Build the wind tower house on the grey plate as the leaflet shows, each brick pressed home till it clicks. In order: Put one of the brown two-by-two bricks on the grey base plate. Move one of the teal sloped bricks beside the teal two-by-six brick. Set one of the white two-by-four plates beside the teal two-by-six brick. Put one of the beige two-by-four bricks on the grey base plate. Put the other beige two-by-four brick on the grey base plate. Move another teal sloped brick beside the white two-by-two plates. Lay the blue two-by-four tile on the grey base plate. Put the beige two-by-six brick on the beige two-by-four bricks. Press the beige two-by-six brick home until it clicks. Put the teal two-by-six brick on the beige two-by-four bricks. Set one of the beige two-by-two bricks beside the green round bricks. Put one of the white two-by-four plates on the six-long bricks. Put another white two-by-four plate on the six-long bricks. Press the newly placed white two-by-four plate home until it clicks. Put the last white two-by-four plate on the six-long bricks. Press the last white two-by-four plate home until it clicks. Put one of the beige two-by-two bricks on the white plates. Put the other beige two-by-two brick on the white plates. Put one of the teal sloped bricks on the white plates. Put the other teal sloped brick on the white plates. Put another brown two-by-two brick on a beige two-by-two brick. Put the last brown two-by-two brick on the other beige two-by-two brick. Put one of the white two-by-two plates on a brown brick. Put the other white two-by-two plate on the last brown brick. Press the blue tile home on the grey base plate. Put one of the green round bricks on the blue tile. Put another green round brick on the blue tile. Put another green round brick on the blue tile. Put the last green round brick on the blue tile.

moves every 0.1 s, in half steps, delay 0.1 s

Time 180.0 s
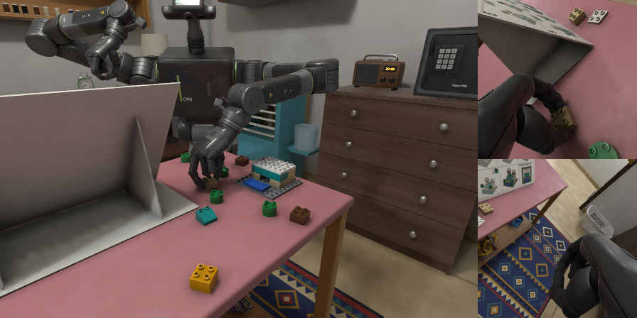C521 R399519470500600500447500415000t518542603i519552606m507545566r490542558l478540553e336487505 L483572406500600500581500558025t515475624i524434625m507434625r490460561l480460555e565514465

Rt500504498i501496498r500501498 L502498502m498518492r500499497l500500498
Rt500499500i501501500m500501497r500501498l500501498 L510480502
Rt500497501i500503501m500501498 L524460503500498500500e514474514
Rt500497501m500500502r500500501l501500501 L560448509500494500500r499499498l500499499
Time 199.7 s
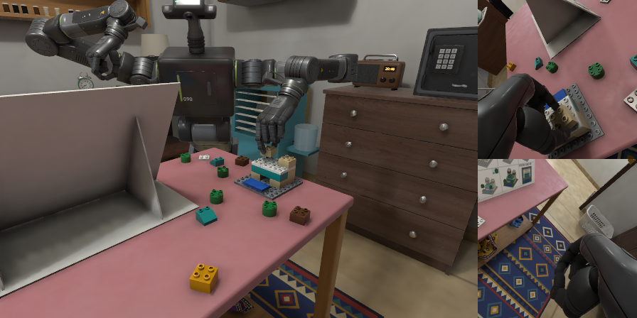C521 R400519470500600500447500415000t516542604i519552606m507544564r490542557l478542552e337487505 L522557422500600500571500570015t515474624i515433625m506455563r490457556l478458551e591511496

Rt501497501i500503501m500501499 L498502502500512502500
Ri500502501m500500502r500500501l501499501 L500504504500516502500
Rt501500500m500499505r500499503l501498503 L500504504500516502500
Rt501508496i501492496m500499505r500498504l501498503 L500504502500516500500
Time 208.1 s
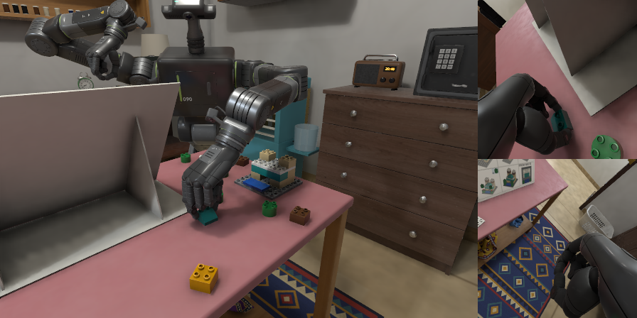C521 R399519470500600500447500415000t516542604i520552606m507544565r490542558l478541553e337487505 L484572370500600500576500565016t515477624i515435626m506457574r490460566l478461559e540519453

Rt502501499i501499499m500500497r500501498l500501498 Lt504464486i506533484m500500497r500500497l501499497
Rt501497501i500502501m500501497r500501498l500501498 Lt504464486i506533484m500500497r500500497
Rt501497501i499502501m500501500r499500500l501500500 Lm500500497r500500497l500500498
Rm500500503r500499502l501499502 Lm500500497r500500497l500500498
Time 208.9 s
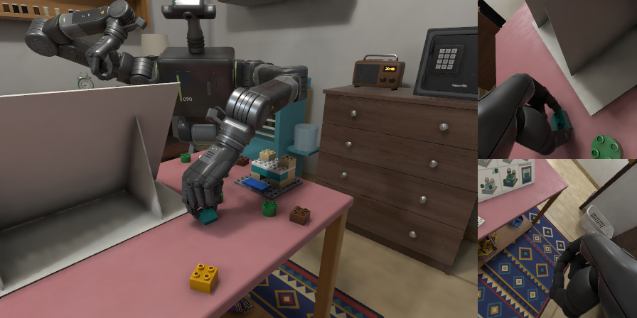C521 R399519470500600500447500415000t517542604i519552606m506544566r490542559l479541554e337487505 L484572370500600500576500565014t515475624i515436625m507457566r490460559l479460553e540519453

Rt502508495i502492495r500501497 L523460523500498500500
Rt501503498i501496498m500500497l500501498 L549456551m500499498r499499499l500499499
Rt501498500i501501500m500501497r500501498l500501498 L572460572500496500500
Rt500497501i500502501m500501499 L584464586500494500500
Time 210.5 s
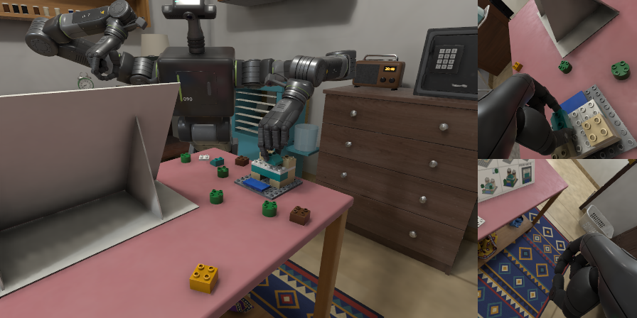C521 R400519470500600500447500415000t517540604i520554607m506545562r489543556l478542551e337487505 L523557409500600500571500570015t515475624i515436625m507455562r490458556l478458551e586508488

Rt502512493i502488493
Rt503518489i503484489m500500501r500500501
Rt503513492i503488492m500500497r500501497l500501498 L498502500
Rt502509495i502492495r500501497
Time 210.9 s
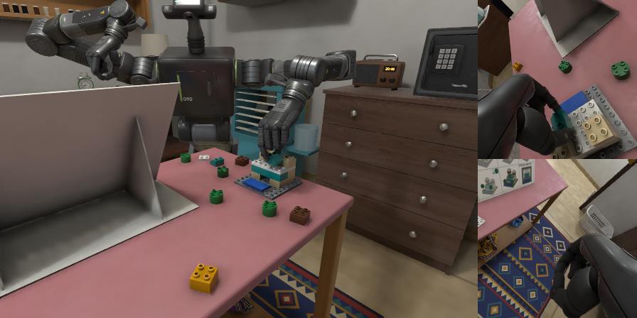C521 R400519470500600500447500415000t517542604i519552606m506544566r490542559l478540553e337487505 L523557409500600500571500570015t515475624i515436625m507455562r490458556l478458551e586508488

Rt502504498i502497498m500500497 L498500500500498500500
Rt501499500i501501500m500501497r500501498l500501498
Rt501497501i501502501m500501499l500501499
Ri499502501m500500502r500499501l501500501 L500502502
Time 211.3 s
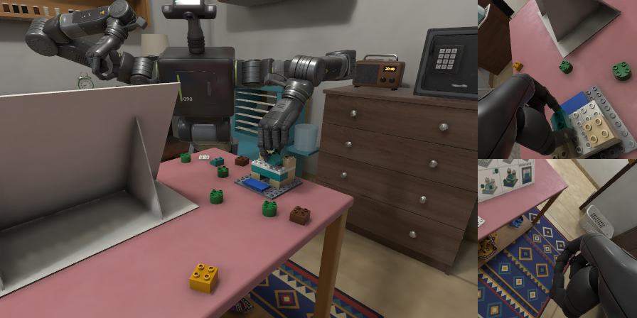C521 R400519470500600500447500415000t517542604i521552606m506544562r490543556l478542551e337487505 L522557409500600500571500571015t515475624i515436625m507455562r490458556l478458551e586508488

Rt500499500i499500500m500499504r500498503l501499503 L500506504498502498500
Rt501508495i501492495m500499505r500498504l501498503 L500512508498502496500
Rt502516490i503486490m500500502r500500502 L500516508498502496500
Rt502516490i502486490m500501499r500501499l500500499 L500516504498500498500
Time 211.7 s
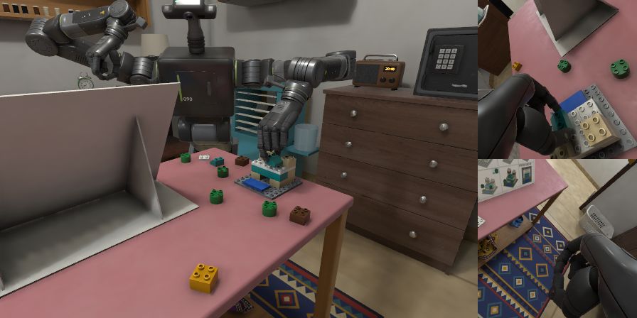C521 R400519470500600500447500415000t518541603i522551606m506544566r490541559l478541553e337487505 L522558409502600499572499570015t515475624i515436625m507455562r490458556l478458551e586508488

Rt502511494i501491494m500500497r500501497l500501498 L500512502
Rt502506497i501495497m500500497
Rt502501500i501499500m500500497r500501498l500501498
Rt501498501i500502501m500501497r500501498l500501498
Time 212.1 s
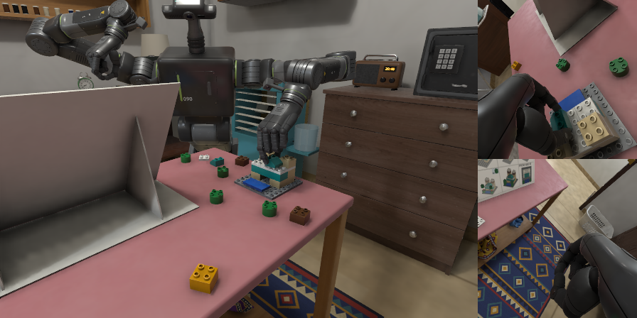C521 R400519470500600500447500415000t516542604i519552606m506544564r490542556l478541551e337487505 L522559410502600498571500570015t515475624i515436625m507455562r490458556l478458551e586509488

Rt501498501i500503501m500501500r500501500l501500500
Rm500500503r500499502l501499502 L502510502
Rt501504498i501496498m500499505r500499504l501499504 L502516502
Rt502512493i502488493 L502524502
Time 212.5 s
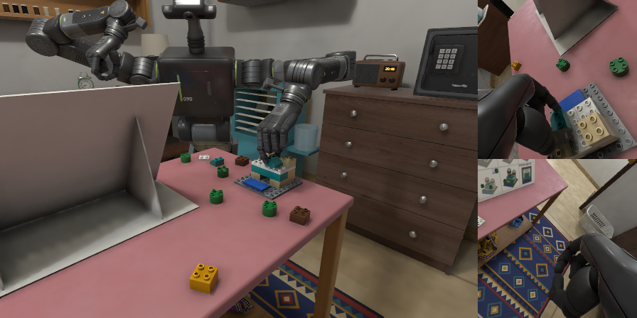C521 R400519470500600500447500415000t517540605i520554607m506545564r490542557l478541552e337487505 L522559409502600498571500570015t515475624i515436625m507455562r490458556l478458551e586509488

Rt503517489i503484489m500500501r500500501l500500501 L504532498
Rt502513492i503488492m500500497r500501497l500501498 L506532498
Rt502508495i502492495r500501497
Rt501503498i502497498m500500497l500501498 L506530500
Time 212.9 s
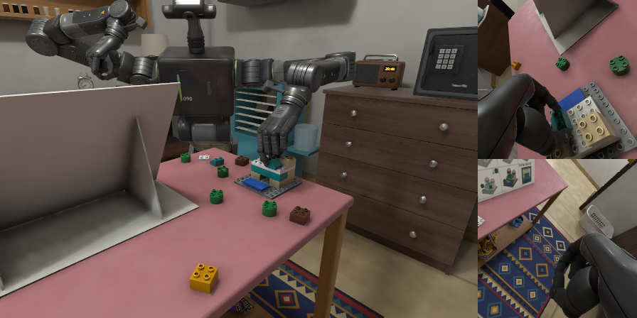C521 R399519471500600500447500415000t517542604i519552606m506544564r490543557l478541552e337487505 L522560409502600497571501570015t516476624i515436625m507455562r490458556l478458551e586509488

Rt501498500i501501500m500501497r499501498l500501498
Rt500497501i500503501m500501499l500500499
Ri499502501m500500502r500499501l501499501
Rt500499500m500499505r500498503l501498503
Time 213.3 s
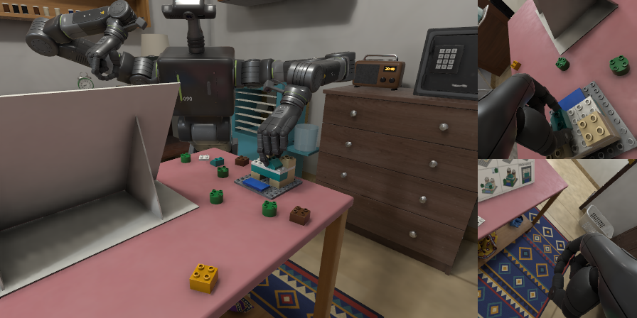C521 R399519471500600500447500415000t518540604i520554607m506545562r490544555l478542550e337487505 L522560409502600498571500570015t516476624i515436625m507455562r490458556l478458551e586510488

Rt501508495i502492495m500499505r500498504l501499503
Rt502516490i503485490m500500502r500500502 L504520502
Rt503517490i502485489m500500499r500501499l500501499 L502506504t503467489i506530487r500499499
Rt502513492i500489493m500500497r500501497l500501498 L500502504t501485497i502514496
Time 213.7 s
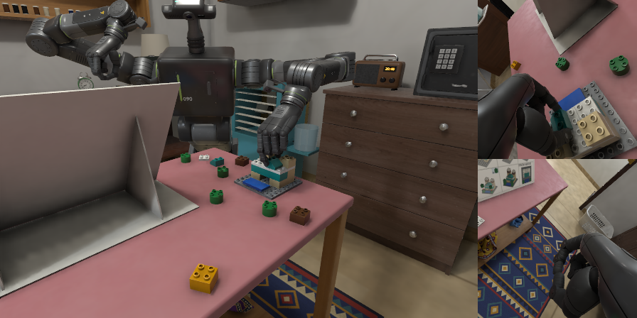C521 R399519471500600500447500415000t517542603i521551605m506544566r490542559l479541553e337487505 L522560409502600498571500570015t516476624i515436625m507455562r490458556l478458551e586510488

Rt503508496i502493496m500500497 L500502504t500501500i500501500r500501500
Rt502503498i501497498m500500497r500501498l500501498 Lt500501500i500499500r500501500
Rt502498501i501501501m500501497r500501498l500501498 Lt500501500i500499500
Rt501497501i500503501m500501499r500501499l500500499 Lt500501500i500499500
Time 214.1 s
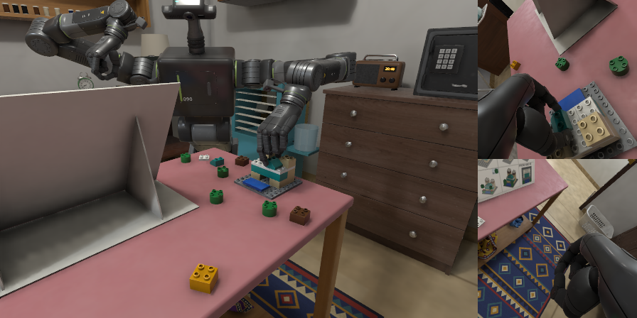C521 R400519470500600500447500415000t516542604i519552606m507544563r490543556l478542551e337487505 L522560409502600499571500570018t515478624i515434625m507455562r490458556l478458551e586509488

Ri500502501m500500502r500499502l501499502 Lt500503500i500497500
Rt501500500m500499504r500499504l501498503 Lt500506500i500491500m500501505r500501502l500501501
Rt502508496i502492496m500499505r500499504l501499503 Lt500504500i500490500m500502507r500501506l501502505
Rt503516490i503486490m500500502r500500501 Lt500502500i500494500m500502508r500501505l500501504
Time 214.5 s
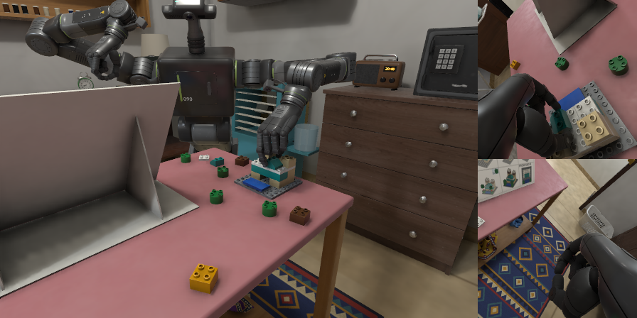C521 R400519470500600500447500415000t517539604i520554607m507544564r490542557l478541552e337487505 L523560409502600499571499570023t515481624i515430625m507455563r490459556l478459552e586509488

Rt502516490i502485489m500501499r500500499l500501499 Lt500499500m500500506l500501503
Rt502511493i500491494m500500497r500501497l500501498 L500490502m500500505r500499504l500500502
Rt502506497i501495497m500500497 L500476502
Rt502501499i501499499m500500497r500501498l500501498 L498462504l501500502e496482498
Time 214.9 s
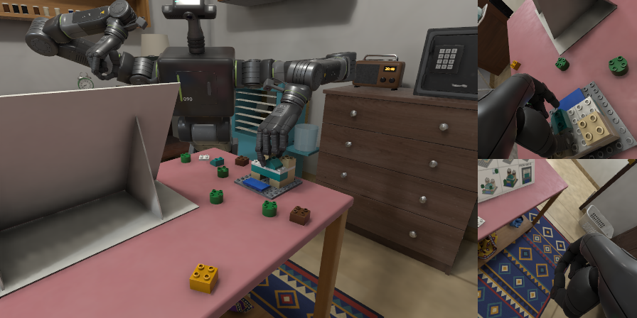C521 R400519470500600500447500415000t516542604i519552606m507544564r490543557l478542552e337487505 L523559410502600499571500570027t515482624i515424625m507457573r490459563l478460557e586509488

Rt501497501i500502501m500501497r499501498l500501498 L492456506t500502500i500499500r500500502e496474500
Ri500502501m500500501r499500500l501500500 L471462527500502500500i500498500r500501501l500500502
Rm500500503r500499502l501499502 L445476551500504500500
Rt501504498i501496498m500499505r500498504l501498504 L426500570502506502500r500501501
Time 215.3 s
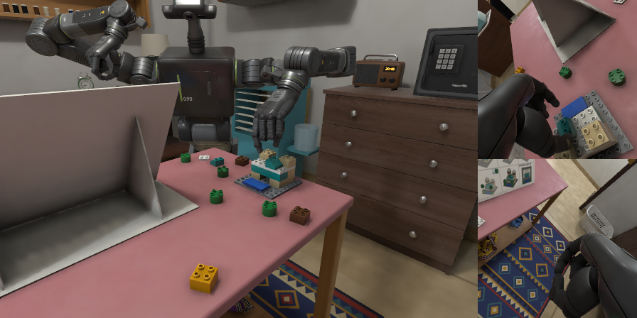C521 R400519470500600500447500415000t517540604i520554607m507545562r490543556l478542550e337487505 L519551413502600498572500569029t515484624i515423625m507457574r490459566l479460559e586505489

Rt502512493i502489493 L416520578502506502500l501501501
Rt503518489i503484489m500500501r500500501l500500501 L414532580502506502500
Rt503513492i503488492m500500497r500501497l500501498 L414536580500506502500e484490480
Rt502509495i502492495r500501497 L418538576500506502500
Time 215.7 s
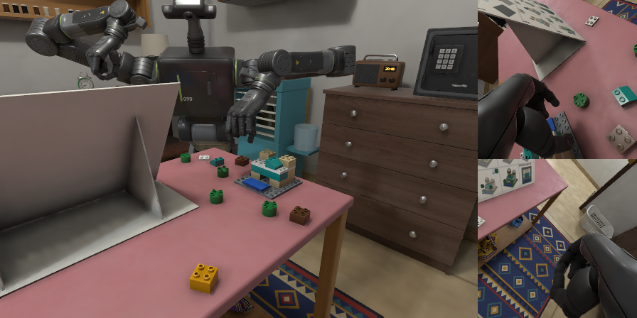C521 R400519470500600500447500415000t517542604i519552606m507544566r490542559l478541554e337487505 L504553426501600499574500567029t515484624i515422625m507457574r490460566l479461560e586505488

Rt501504498i501497498m500500497l500501498 L422538572502506502500
Rt501499500i501501500m500501497r500501498l500501498 L443542555502504502500
Rt500497501i500502501m500501499 L467544533
Ri500502501m500500502r500500501l501499501 L488534514
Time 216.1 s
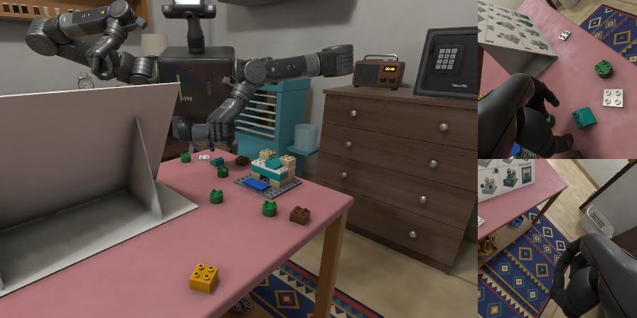C521 R399519470500600500447500415000t517541604i520553606m507545562r490543556l478542550e337487505 L488562441500600500577500564029t515484624i515422625m507457574r490460566l479461560e581504482

Rt500499500i500501500m500499505r500499503l501498503 L496518506
Rt502508495i502492495r500498504l501498504
Rt503516490i503485490r500499502l500500502
Rt503516490i502485490m500501499r500501499l500501499
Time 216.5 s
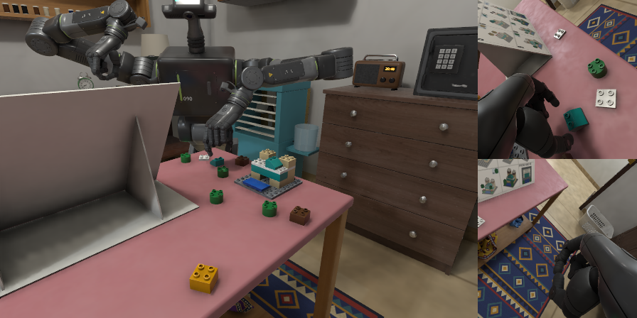C521 R400519470500600500447500415000t518541603i523551605m507544566r490542559l479540554e337487505 L487565442500600500577500564029t515484624i515422625m507457574r490460566l479461560e581506481

Rt502511494i499491495m500500497r500501497 L500506500500502500500
Rt502506497i501495497m500500497l500501498 L498522498
Rt502501499i501499499m500500497r500501498l500501498 L498534498500502500500
Rt501498501i500503501m500501497r500501498l500501498 L498536498
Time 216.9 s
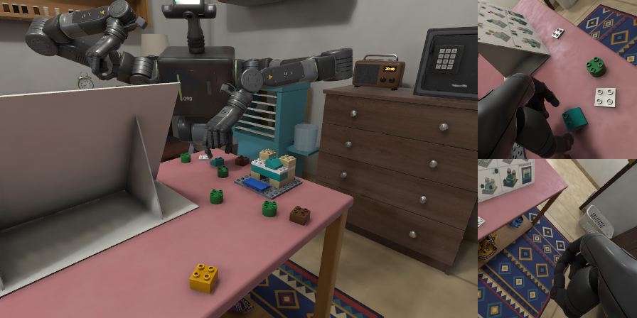C521 R399519470500600500447500415000t516542604i521551606m507544563r490543557l478542552e337487505 L487568441500600500578500563029t515484624i515422625m507457574r490460566l479461560e580507481

Rt501498501m500501500r499500500l501500500 L500528500
Rm500500503r500499502l501499502 L500516502
Rt501504498i501496498m500499505r500499504l501498503
Rt502512493i502488493r500499503
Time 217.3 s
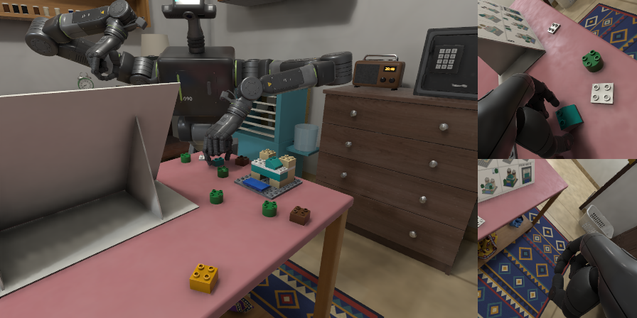C521 R400519470500600500447500415000t517540605i520554607m507545564r490542557l478541552e337487505 L487572441500600500578500563029t515484624i515422625m507457574r490460566l479461560e580510480

Rt503517489i503484489m500500501r500500501 Lt500496500i500504500
Rt502513492i502488492m500500497r500501497l500501498 Lt500495500i500505500
Rt502508495i502492495r500501497 Li500505500
Rt501504498i501497498m500500497 Lt500496500i500505500
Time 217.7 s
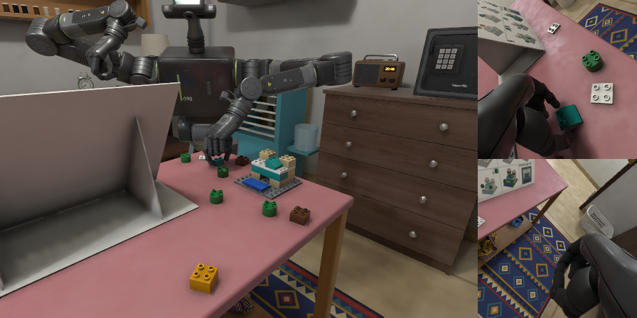C521 R399519470500600500447500415000t517542604i519552606m507544564r490543557l478541552e337487505 L487572441500600500578500563024t515481624i515426625m507457574r490460566l479461560e580510480

Rt501499500i501501500m500501497r500501498l500501498 Lt500496500i500505500
Rt500497501i500502501m500501499l500501499 Li500505500
Ri500502501m500500502r500500501l501500501 Lt500496500i500505500
Rt500499500i500501500m500499505r500499503l501499503 Lt500496500i500505500
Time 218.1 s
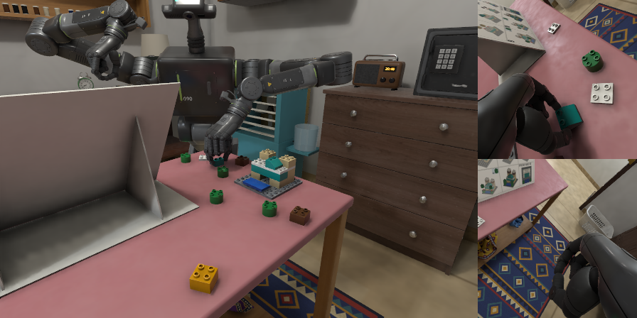C521 R399519470500600500447500415000t517540604i520554607m507545562r490543555l478542550e337487505 L487572441500600500578500563018t515477624i515431625m507457574r490460566l479461560e580510480

Rt502508495i502492495r500498504l501498503 Lt500499500i501503500
Rt503516490i503485490r500499502l500499502 Lt501485496i503516495m500499498r500499498l500499498
Rt503516490i502485490m500500499r499500499l500500499 Lt503472490i505528489m500500497r500500497l500500497
Rt502511494i500491495m500500497r500501497l500501498 Lt503464485i505534484m500500497
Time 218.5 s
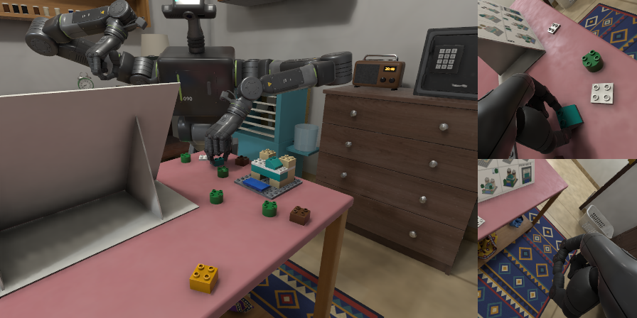C521 R399519470500600500447500415000t517542603i523551605m507544566r490542559l479540553e337487505 L487572441500600500578500563016t515476624i516433626m507457574r490460566l479461559e580510480

Rt502506497i501495497 Lt504466486m500500497r500500497l501500497
Rt502501499i501499499m500500497r500501498l500501498 L500502502t505466487i502534484m500500497r500500497
Rt501498501i500503501m500501497r499501498l500501498 Lm500500497r500500497l501499498
Ri499503501m500501500r499500500l501500500 Lt506466486m500500497r500500497l500500498
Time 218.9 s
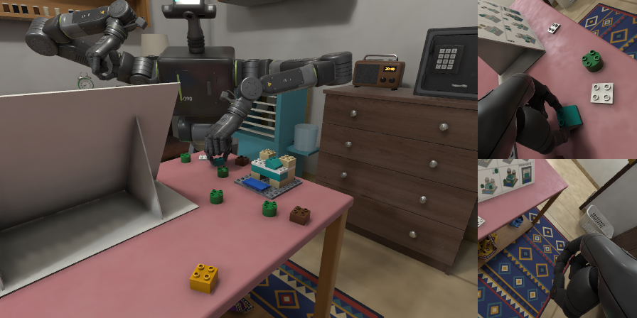C521 R399519470500600500447500415000t517541604i521552606m507544563r490543556l478542551e337487505 L487572441500600500578500563013t514474624i516434625m507457569r491460562l479461555e580510480

Rm500500503r500499502l501499502
Rt501504498i501496498m500499505r500499504l501499504 Lm500500497r500500497l500500498
Rt502512493i502488493 L502486500e498480502
Rt503517489i503484489m500500501r500500501l500500501 L506466496e502472508
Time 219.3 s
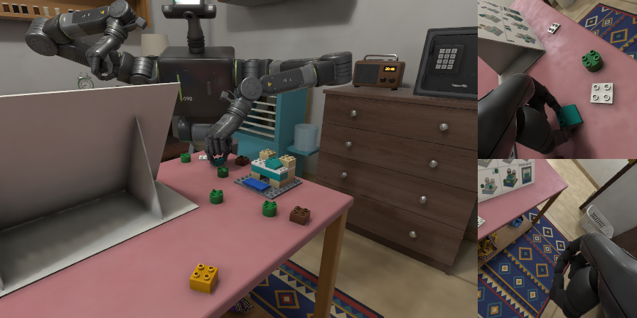C521 R399519470500600500447500415000t517541604i520553606m507544566r490542558l479541553e337487505 L487572441500600500578500563014t515474624i515434625m507456565r491460559l479460553e580510480

Rt503513492i503488492m500500497r500501497l500501498 L524444481500498500500m500499498r499499499l500499499
Rt502508495i502492495r500501497 L547432461500496500500
Rt502503498i502496498m500500497l500501498 L569434442500494500500
Rt501499500i501501500m500501497r500501498l500501498 L580446430500494500500m500499499r500499499l500499499
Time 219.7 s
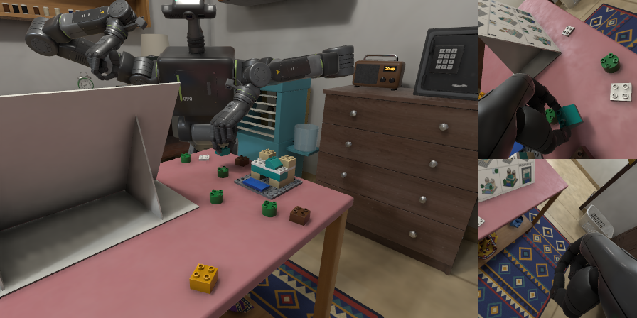C521 R399519470500600500447500415000t517542604i519552606m507544563r490543557l478542552e337487505 L494560435500600500577500564014t516474624i515434625m507456563r490459557l479460552e582505483

Rt501497501i501502501m500501499l500500499 L586456424500494500500
Ri499502501m500500502r500499501l501499501 L588460422500494500500
Rt500499500i499500500m500499504r500498503l501498503 L582476430500494500500r500498499
Rt501508495i501492495m500499505r500498504l501499503 L573496438500494500500e500500500
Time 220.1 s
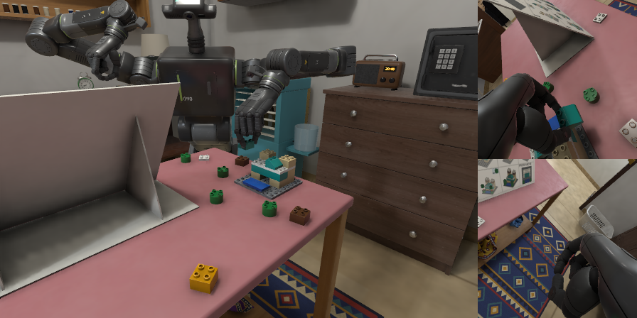C521 R400519470500600500447500415000t517540605i520554607m507545562r490543556l478542551e337487505 L509552422500600500574500567014t516474624i515434625m507455563r490459557l478459551e586505489

Rt502516490i503486490m500500502r500500502 L551522457
Rt503516490i502486490m500501499r500501499l500501499 L527538477
Rt502511494i500491495m500500497r500501497l500501498 L510536494498498498500
Rt502506497i501495497m500500497
